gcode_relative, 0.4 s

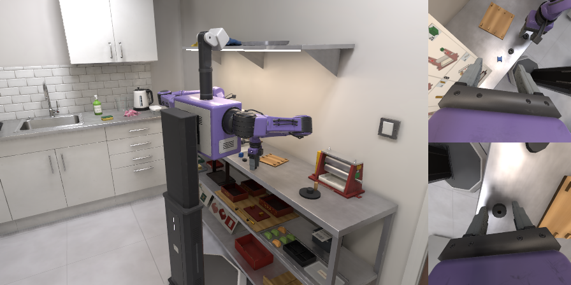R 374 -16 17, 0 0 -100, 94 35 0, 54. L 424 231 233, 21 -54 -82, -93 -36 0, 72. Base. Camera -701 -1053 691, 57 75 -33, 80 -61 -2

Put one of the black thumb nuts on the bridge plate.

T1 G91 G1 X0.1 Y-0.8 Z-0.1 A0.0 B0.0 C-0.5 S13.6
